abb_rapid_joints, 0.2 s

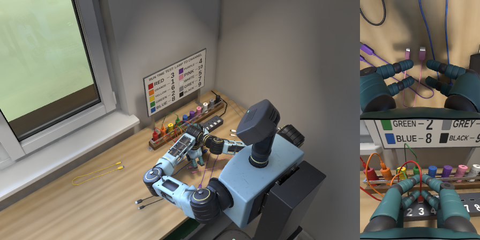R joints 15 28 -47 112 -37 -59 159, 570 -129 105, 97 -5 -23, -5 -100 1, 0, tips 18 -3 132, 19 8 132, -19 9 132, -19 -7 131. L joints 65 12 -81 92 66 -94 -119, 417 -22 40, 0 0 -100, 96 -27 0, 20, tips 19 18 109, 19 -18 109, -19 -18 109, -19 18 109. Torso joints 677. Base. Camera -286 624 1294, 56 -44 -70, -64 -77 -2
T_ROB_R: MoveAbsJ [14.7,27.9,-46.5,112.0,-37.2,-58.9,158.8], vmax, fine, tool0;
T_ROB_R: g_MoveTo 0.0;
T_ROB_R: Set_thumb [18.3,-2.9,131.7];
T_ROB_R: Set_index [18.6,7.5,132.3];
T_ROB_R: Set_middle [-18.6,9.3,131.6];
T_ROB_R: Set_ring [-18.6,-7.2,130.8];
T_ROB_L: MoveAbsJ [65.2,12.4,-81.2,91.7,65.9,-93.8,-118.7], vmax, fine, tool0;
T_ROB_L: g_MoveTo 19.7;
T_ROB_L: Set_thumb [18.6,17.5,109.2];
T_ROB_L: Set_index [18.6,-18.4,109.0];
T_ROB_L: Set_middle [-18.6,-18.2,109.4];
T_ROB_L: Set_ring [-18.6,17.8,109.3];
Set_torso [677.2];
Set_base [0.0,0.0,0.0];

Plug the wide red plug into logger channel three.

T_ROB_R: MoveAbsJ [13.4,26.3,-45.0,110.8,-38.5,-57.5,158.1], vmax, fine, tool0;
T_ROB_R: Set_thumb [18.3,10.1,125.1];
T_ROB_R: Set_index [18.6,-12.4,122.6];
T_ROB_R: Set_middle [-18.6,-8.7,123.2];
T_ROB_R: Set_ring [-18.6,8.8,123.4];
T_ROB_L: g_MoveTo 20.2;
T_ROB_L: Set_thumb [18.6,17.5,109.3];
T_ROB_L: Set_index [18.6,-18.6,109.2];
T_ROB_L: Set_middle [-18.6,-18.2,109.3];
T_ROB_L: Set_ring [-18.6,17.2,108.8];
Set_base [0.1,0.1,0.0];
